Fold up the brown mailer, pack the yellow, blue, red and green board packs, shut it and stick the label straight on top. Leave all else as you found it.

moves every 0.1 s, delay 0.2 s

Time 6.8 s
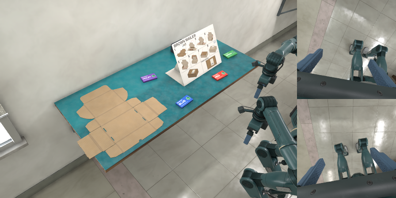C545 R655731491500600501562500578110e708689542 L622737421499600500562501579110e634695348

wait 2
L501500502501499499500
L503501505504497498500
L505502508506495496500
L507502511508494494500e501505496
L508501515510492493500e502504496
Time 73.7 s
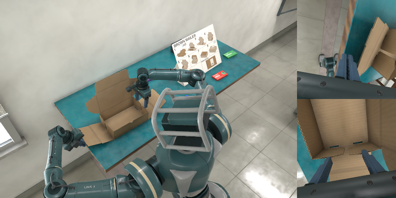C545 R488764499493600496436499576072e566719504 L415775438538586533566450556010e412726348

L519462518499500500519e500484516
L525470523e500485521
L529478526500500500519e501485523
L531488528
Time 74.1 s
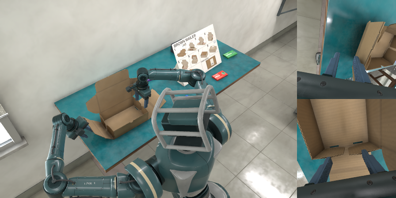C545 R489764499494600496436499576072e566718504 L423758445538587532566450556038e412720354

L532495530500500500509
L531504529
L528514526
L525523522
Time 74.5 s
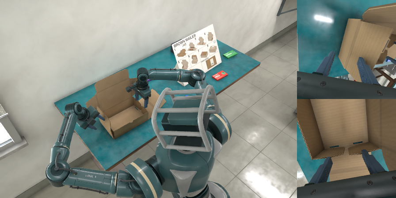C545 R488764499493600496436499576072e566719504 L437755457538587532566450556055e413717365

L520528518
L512520511
L505509505
hold
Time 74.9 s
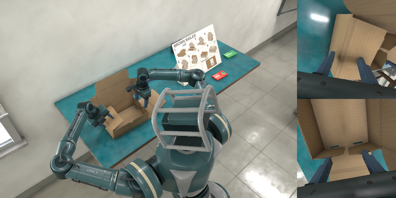C545 R488764499493600496436499576072e566719504 L445763464538587532566450556055e414720372

hold
L500509501495500506497e503492509
L500515502490500512495e507486521
L500519502487501515500e510485528
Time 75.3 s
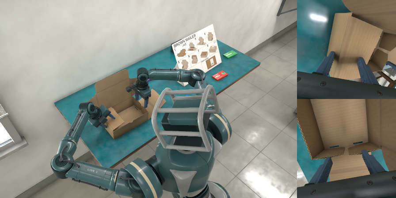C545 R488764499493600496436499576072e566719504 L446765464536588531567453557055e414719373

L500520502487500515494
L499520501487500515500
L499520501488500514500
L499521501489500513500
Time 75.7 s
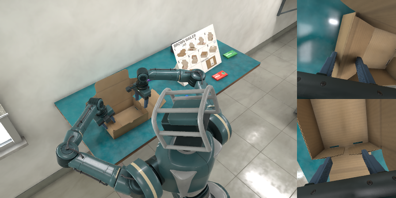C545 R488764499493600496436499576072e566719504 L445771464515598513575480563046e419713384

L499519501491500511500
L497513499494500506500
L495507497498500502463
L493502496
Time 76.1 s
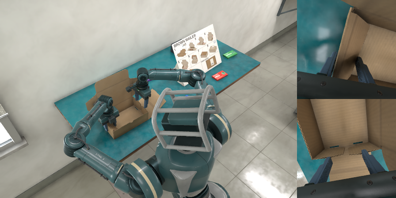C545 R488764499493600496436499576072e566719504 L445777464500600500577499564045e423713393

L493500496
L494499497
L494499496
L496500498498499501500
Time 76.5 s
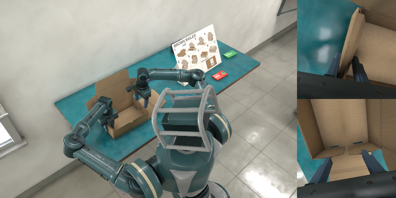C545 R488764499493600496436499576072e566719504 L443777462501600502577498564023e422713390

L499500500
L500503501
L500508501
L500511501499499500497
